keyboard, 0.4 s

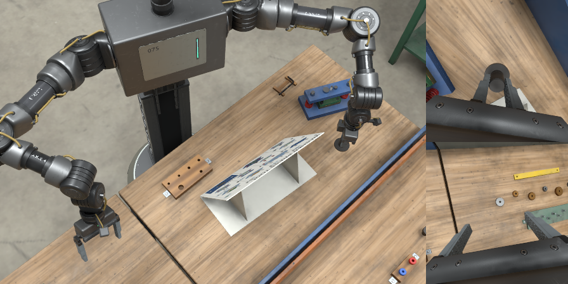R -320 1407 420, 5 91 -41, -71 -26 -65, 110. L 506 1562 869, 1 100 0, -20 0 -98, 29. Base. Camera 1679, 1 88 48, 100 -1 0

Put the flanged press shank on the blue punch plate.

L> a7 r29 w85 q16 x29
